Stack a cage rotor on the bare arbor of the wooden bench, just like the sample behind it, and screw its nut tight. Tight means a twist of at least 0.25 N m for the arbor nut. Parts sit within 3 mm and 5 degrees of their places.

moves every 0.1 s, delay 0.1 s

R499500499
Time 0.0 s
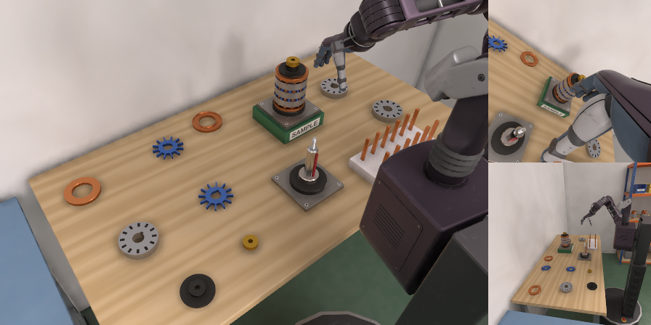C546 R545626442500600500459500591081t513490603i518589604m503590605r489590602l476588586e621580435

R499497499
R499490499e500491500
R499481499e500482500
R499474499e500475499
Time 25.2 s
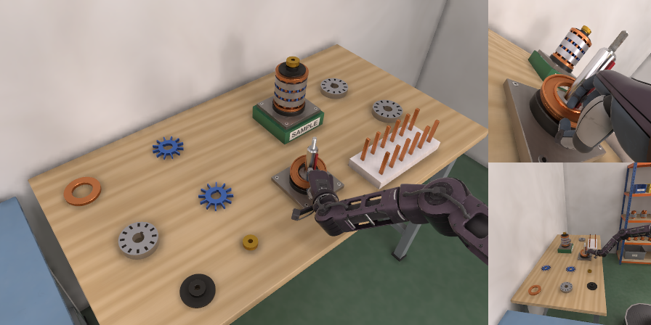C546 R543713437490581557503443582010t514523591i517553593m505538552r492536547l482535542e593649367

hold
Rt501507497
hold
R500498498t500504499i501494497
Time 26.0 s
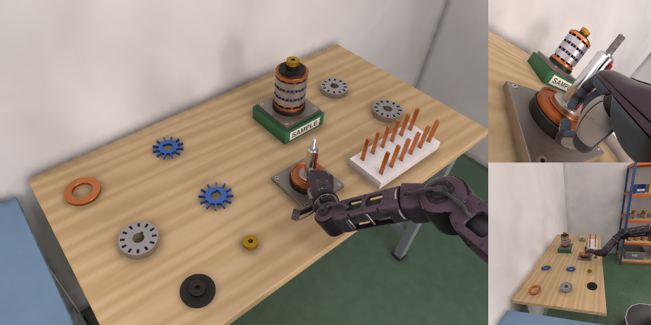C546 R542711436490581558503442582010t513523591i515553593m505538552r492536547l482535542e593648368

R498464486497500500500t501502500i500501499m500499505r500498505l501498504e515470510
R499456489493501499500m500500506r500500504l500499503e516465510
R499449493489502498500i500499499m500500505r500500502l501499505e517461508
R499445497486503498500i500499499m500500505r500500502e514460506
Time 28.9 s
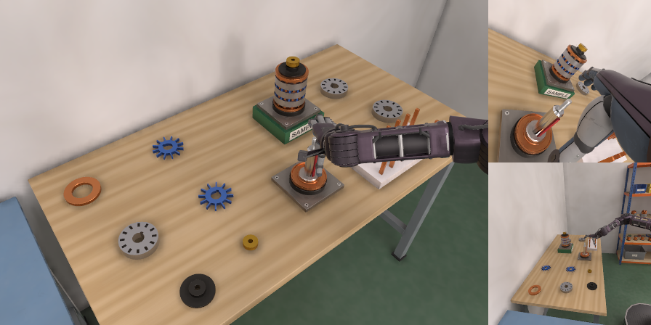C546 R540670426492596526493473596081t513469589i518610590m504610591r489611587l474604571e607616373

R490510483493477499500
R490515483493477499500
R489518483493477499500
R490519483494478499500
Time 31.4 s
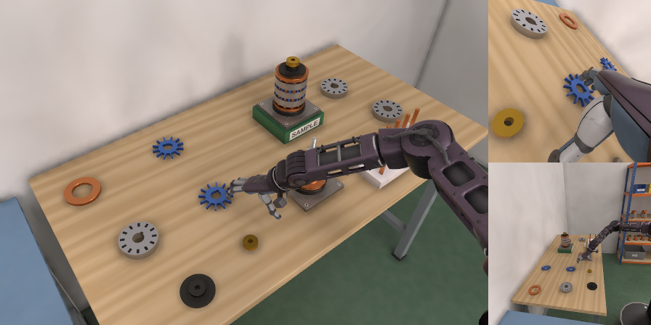C546 R498704409493599492412498547081t513469589i518610590m504610591r489611587l474604571e578629387

B548492577
B546493574
B541493566
B536494557
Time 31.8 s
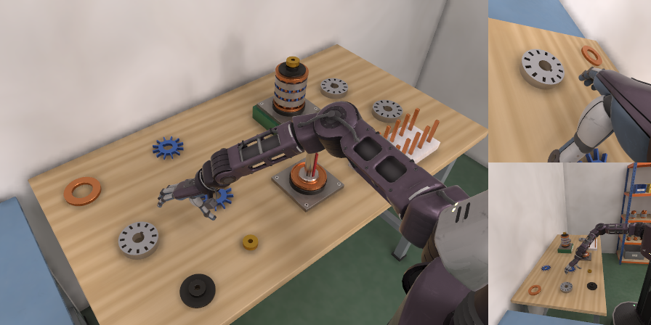C546 R457705404495599490404498527081t513469589i518610590m504610591r489611587l474604571e540629399

B528495544
B518497529
B509498515
hold
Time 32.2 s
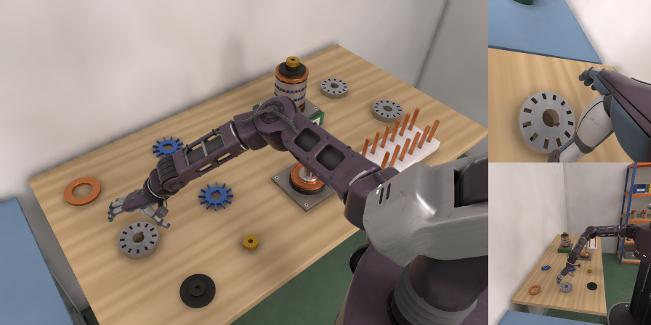C546 R432705396497599490401498514081t513469589i518610590m504610591r489611587l474604571e516629402

hold
hold
hold
hold
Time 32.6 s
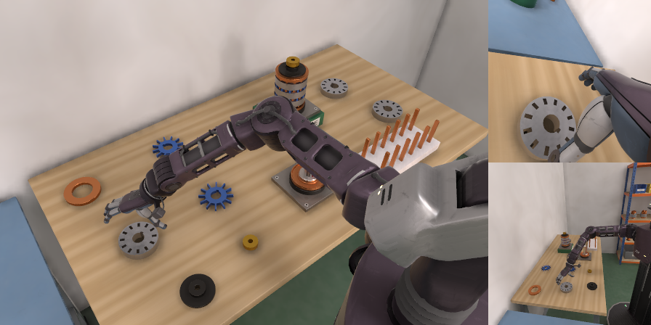C546 R432704395497599490401498513081t513469589i518610590m504610591r489611587l474604571e515629402

hold
hold
R502508498
R502517497
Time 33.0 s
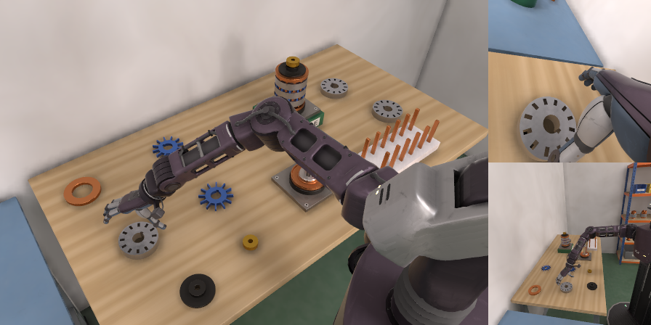C546 R432705395497599490401498513081t513469589i518610590m504610591r489611587l474604571e514629402

R502525497500499500500
R502525498
R501523499
R501519499
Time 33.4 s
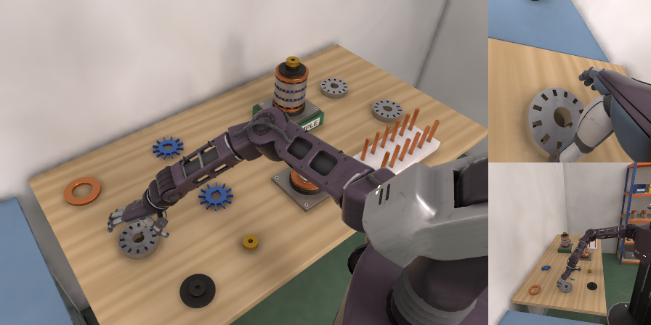C546 R432714395497599489401498512081t513469589i518610590m504610591r489611587l474604571e513634401

R500514499501500500500
R501510499
R501505498
R501502499
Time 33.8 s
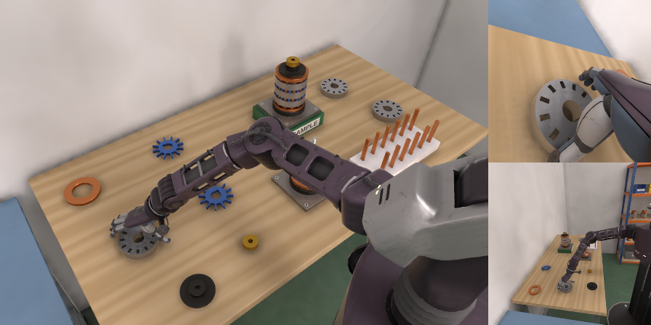C546 R432720395497599490401498512081t513469589i518610590m504610591r489611587l474604571e512639399

hold
R500499499
hold
Rt500505505i500495504m500495504r500495505l502495505
hold
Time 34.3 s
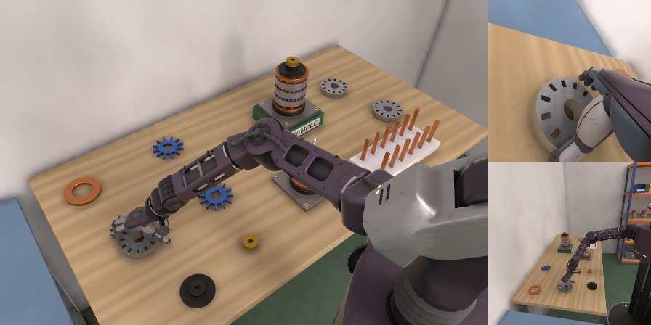C546 R432720395497599490401498512081t513469589i518610590m504610591r489611587l474604571e512639399

Ri500496504m500496504l502495505
Rt500502502i500496504m500496504r500495504l500495504
Ri500495504m500496504r500494504l500495504
Rt500501501i500493504m500495503r500494504l500491506
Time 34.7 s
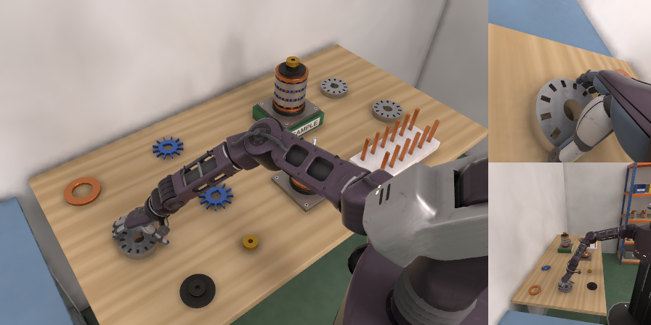C546 R432720395497599490401498512081t513474594i518604595m504604596r489604594l477594581e512639399

Rt500503502i500493505m500494504r500494504l500492505
Rt500504503i500499501m500494504r500495503
Rt500505503m500495503r500495503l499500500
Rt500505503i500500499m500499500r500495503
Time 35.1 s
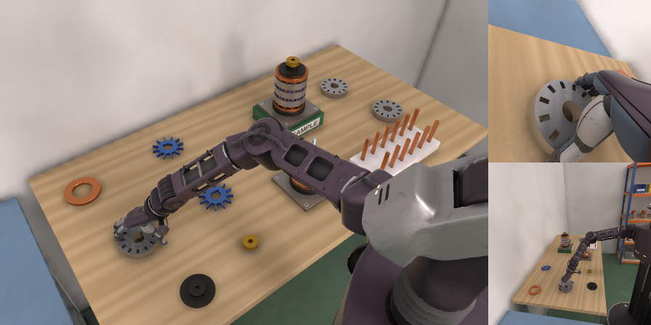C546 R432719395497599490401498512081t513478597i518600598m504599601r489597598l477585587e512639399

Rt500505503r500495503
Rt500504503r500499500
Rt500505502r500500499
Rt500506503
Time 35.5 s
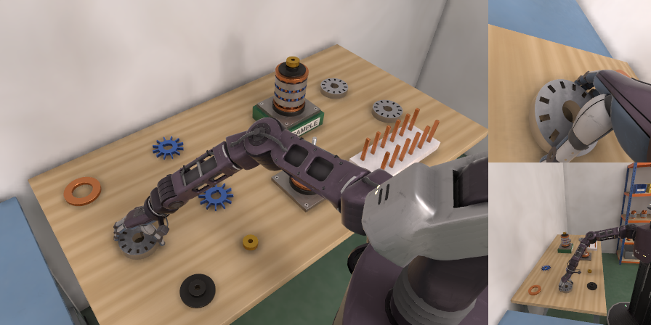C546 R432720395497599490401498512081t513483601i518600597m504599600r489595600l477585587e512639399

Rt500507503
Rr500501500
Rt500508502i500496502m500497501l500506496
Rt501523504i499489505m500492502r501497501
Rt501537502i499482506m500488502r501493502l500504497
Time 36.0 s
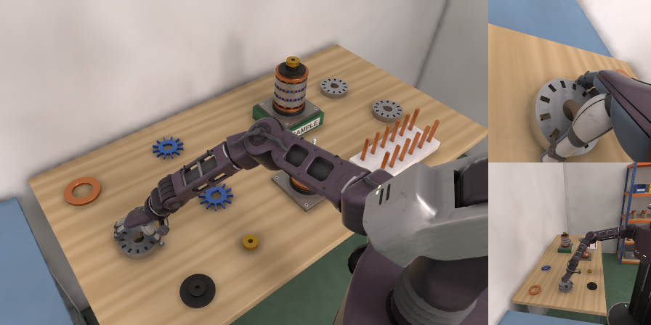C546 R432720395497599490401498512081t512488603i518601597m504600600r489597599l476587586e512639399

Rt501538501i499480506m500486503r501492502
Ri499480506m500486503l499502498
Ri499480506m500485503
Rm500486503r501494502
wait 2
R501500498500507499500
R501501497500515499500
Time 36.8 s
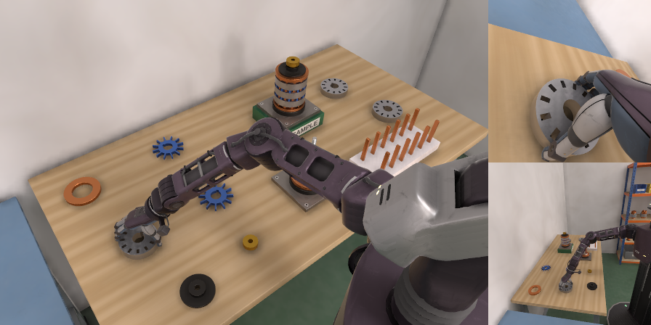C546 R432720395497599490401498512081t513492603i518599598m503599600r489595599l477589585e512639399

R500501497500523499500
R500500498500529500500
R499500499500532500500
R499500500500533500500
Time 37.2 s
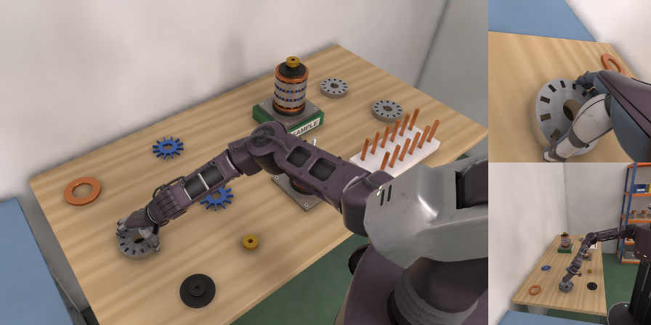C546 R432720394494599491409498542081t512492603i519599598m504599600r490595599l477589585e513642399

R499500499500532499500
R499500498500532499500
R499500498500532499500
R499500499500532500500
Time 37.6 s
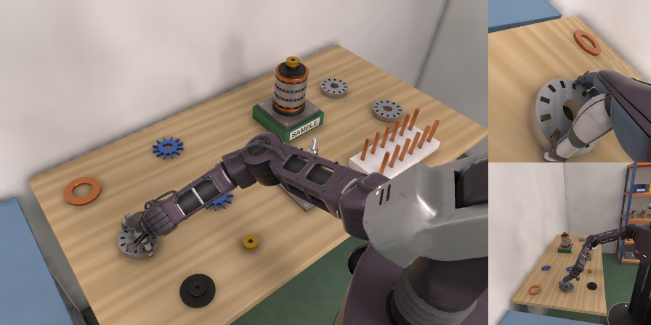C546 R431720394491599495435498576081t512492603i519599598m504599600r490595599l477590585e510646395

R499500499500532500500e479503480
R499500498500530499500
R499500498500527499500t503535501i497481506m499485503r500493503
R500500498500521499500
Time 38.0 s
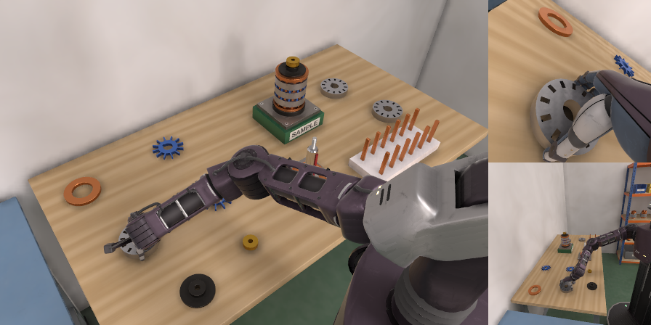C546 R430720394490599499471498596081t512492603i519599598m504599600r489595599l477590584e503648388

R500500499500513500500
Rr501492503
hold
R501500498
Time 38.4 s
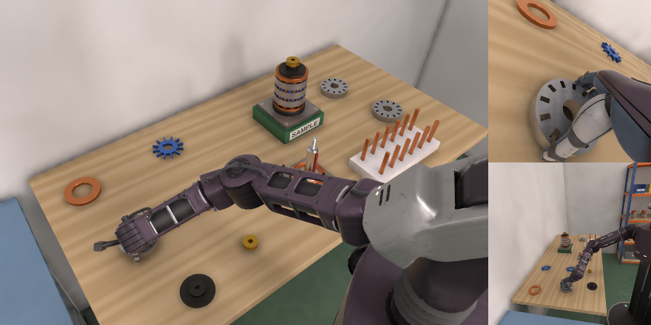C546 R430720394490599501486498599081t513492603i518599598m503598600r489595600l476590584e500650383

hold
Rt500535501m501486503r501491503
Rt500518503i499491504m500493502r501496502l500501500
Rt499500500i500499500m499500500r500501500
R500499499t500498499i500502499m500502499r500502499l500502499
R500498499t498496498i500504497m500504497r500503497l500504497
R500495499t500491496i500509493m500507494r500512490l499512488
R501491499t500481488i500509493m500510492r501511492l498514486e499491504
